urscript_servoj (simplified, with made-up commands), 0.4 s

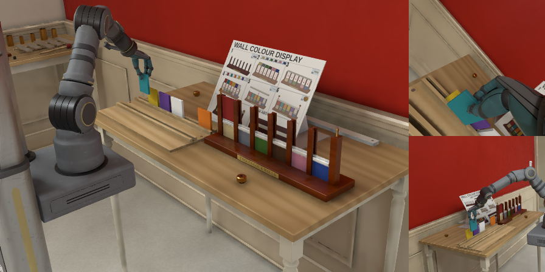R joints -28 29 23 86 -52 50 74, 487 329 925, 1 -1 -100, 100 0 1, 4, tips 13 32 105, 17 49 106, 4 48 106. Torso joints 469. Base. Camera -429 -1206 1461, 56 72 -41, 78 -63 -5
servoj([-0.4802, 0.5126, 0.4009, 1.5024, -0.9066, 0.8653, 1.2980])
rq_move(243)
set_thumb([0.013, 0.032, 0.105])
set_index([0.017, 0.049, 0.106])
set_middle([0.004, 0.048, 0.106])
set_torso([0.469])
set_base([0.000, 0.000, 0.0000])

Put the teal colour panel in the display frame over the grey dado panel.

servoj([-0.1797, 0.1943, 0.3927, 1.7516, -0.6669, 0.7419, 0.9244])
rq_move(255)
set_thumb([0.012, 0.041, 0.102])
set_index([0.017, 0.044, 0.105])
set_middle([0.004, 0.044, 0.104])
